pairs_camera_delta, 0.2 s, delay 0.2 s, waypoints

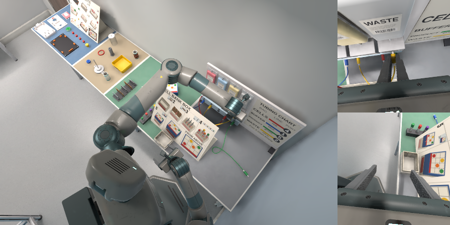R -37 237 1215, -35 -7 93, 71 -67 22, 104. L 380 21 1218, 31 20 93, 73 58 -36, 13. Camera 2148, -8 -45 -89

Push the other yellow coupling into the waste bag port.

R: position x=+0 y=+0 z=+1 rotation rx=-0.2 ry=-0.2 rz=-0.1 | L: position x=+7 y=-8 z=+3 rotation rx=+0.4 ry=+0.3 rz=-0.2 grip=-13
